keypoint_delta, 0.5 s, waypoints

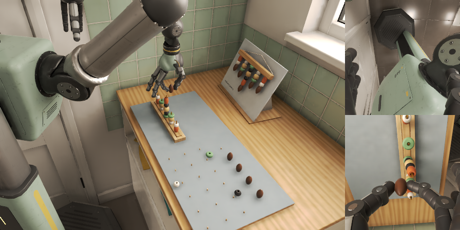R -3 554 863, -2 100 -1, -92 -2 -40, 15, tips 0 -20 145, 23 78 145, 0 13 146, -23 83 143. L -309 317 818, -7 98 -21, 38 -16 -91, 126, tips 0 76 145, 23 -74 147, 0 -74 147, -23 -74 147. Camera 728, 1 63 78, 100 -1 0

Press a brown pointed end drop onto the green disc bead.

R463531535485501496512501507t500508497i500500500m500489495r500498501 L500500500501500500501500499
